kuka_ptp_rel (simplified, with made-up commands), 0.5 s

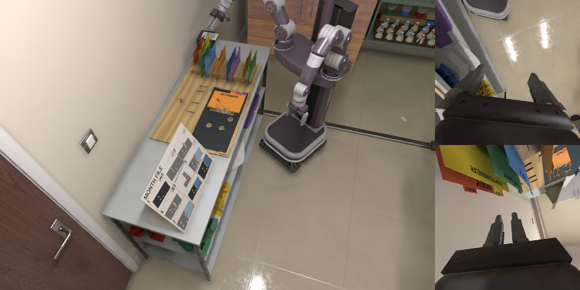R joints 80 32 11 91 -111 -70 55, 326 -590 262, 87 13 -48, -11 99 8, 20. L joints 7 12 35 101 0 32 -7, 403 228 114, 0 0 -100, 0 100 0, 94. Torso joints 687. Base. Camera 1416 864 1482, -34 -47 -81, -75 65 -6

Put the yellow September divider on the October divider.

R: PTP_REL {A1 5.06, A2 25.69, A3 -8.92, A4 -31.68, A5 -19.05, A6 -14.93, A7 -1.85}
L: PTP_REL {A1 0.07, A2 0.04, A3 0.00, A4 -0.03, A5 0.04, A6 0.00, A7 -0.10}
